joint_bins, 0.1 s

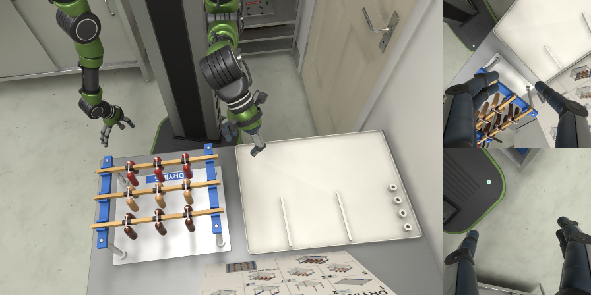R joints 38 -4 28 -2 -54 -2, 146 -273 588, 14 -10 -99, 81 -57 17, 126, tips 0 -75 146, 12 74 147, -12 74 147. L joints 10 -12 132 -25 -89 -140, 399 318 1062, 3 -4 -100, 56 83 -1, 60, tips 0 39 146, 12 -38 147, -12 -38 147. Torso joints 782. Base. Camera 845 383 1820, -48 -13 -87, -16 98 -6

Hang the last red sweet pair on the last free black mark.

128 128 128 128 128 128 255 128 128 128 128 128 128 128 128 128 136 130 127 128 129 126 122 128 128 128 128 128 128 128 128 128 128 128 128 128
